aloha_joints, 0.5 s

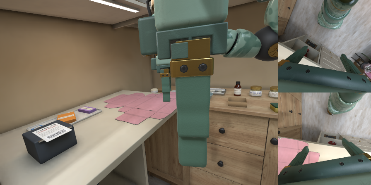R joints -2 22 6 115 144 148 124, 318 -349 1019, 0 0 -100, 0 100 0, 110. L joints 44 3 -75 104 97 -138 140, 280 -47 1067, 0 0 -100, 0 100 0, 110. Torso joints 548. Base. Camera 291 119 1145, 25 -94 -25, -97 -23 -10
[0.770, 0.050, -1.314, 1.812, 1.700, -2.410, 2.437, 1.00, -0.028, 0.381, 0.104, 2.005, 2.510, 2.582, 2.168, 1.00, 0.548, 0.000, 0.000, 0.000]

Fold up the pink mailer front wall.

[0.770, 0.046, -1.314, 1.805, 1.698, -2.410, 2.435, 1.00, -0.027, 0.380, 0.108, 2.001, 2.513, 2.577, 2.165, 1.00, 0.548, 0.019, -0.070, -0.089]
